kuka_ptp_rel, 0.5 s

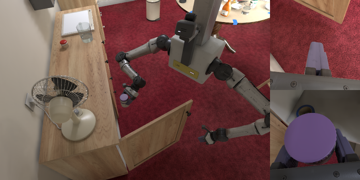R joints 49 49 -67 130 6 -86 -102, 515 -211 270, 86 -9 -50, -10 -99 0, 63. L joints 38 79 -101 114 -141 3 -30, 285 339 13, 34 -54 -76, -93 -8 -36, 0. Torso joints 141. Camera 920 381 1301, -40 -46 -79, -69 72 -7

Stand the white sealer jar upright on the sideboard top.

R: PTP_REL {A1 12.19, A2 -0.34, A3 8.09, A4 3.78, A5 16.88, A6 -9.00, A7 -6.18}
R: GRIP(53.1)
L: PTP_REL {A1 15.21, A2 -7.51, A3 -0.92, A4 -2.81, A5 17.82, A6 13.47, A7 -7.02}
L: GRIP(0.5)
